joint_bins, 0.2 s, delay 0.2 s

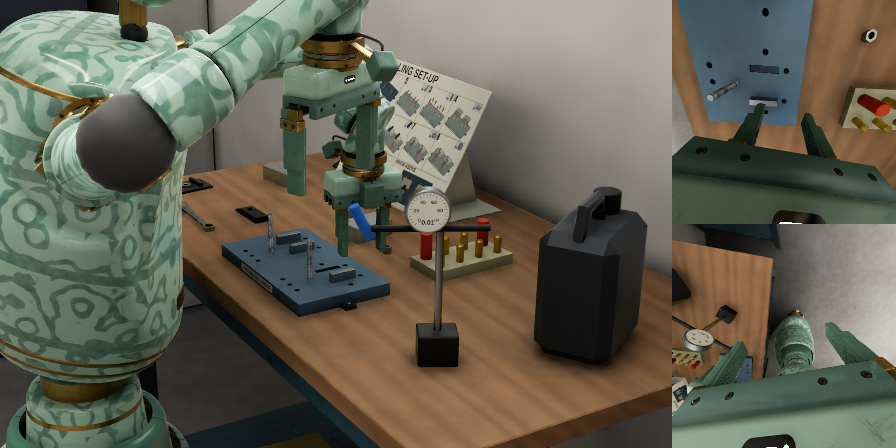R joints 149 67 -100 112 -119 147 -152, 397 -333 333, -1 0 -100, -61 -79 0, 110. L joints 104 30 -98 117 119 -101 50, 429 94 73, -1 2 -100, 93 37 -1, 52. Torso joints 224. Base. Camera 434 -1515 716, -3 94 -35, 100 3 -1

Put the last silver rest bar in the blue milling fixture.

128 128 128 128 128 128 128 255 128 128 133 109 136 115 87 121 128 128 128 128
